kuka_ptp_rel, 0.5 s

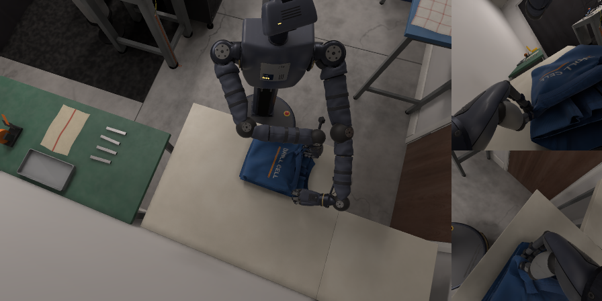R joints 70 -16 -92 71 69 -79 15, 378 200 880, -13 -45 -88, 25 85 -47, 1, tips 15 37 124, 21 53 126, 4 53 125, -13 48 122, -28 49 109. L joints 65 17 -65 19 130 -91 -104, 612 140 880, -13 -45 -88, 8 88 -46, 0, tips 15 -35 124, 21 -50 125, 8 -49 126, -13 -47 121, -28 -49 110. Torso joints 726. Base. Camera 758 -100 2196, -26 -9 -96, -6 100 -8

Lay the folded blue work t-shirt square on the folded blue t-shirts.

R: PTP_REL {A1 -0.71, A2 2.69, A3 0.35, A4 4.22, A5 -2.21, A6 2.97, A7 1.71}
R: GRIP(0.0)
L: PTP_REL {A1 -0.23, A2 3.87, A3 -1.75, A4 9.96, A5 -3.15, A6 5.31, A7 4.69}
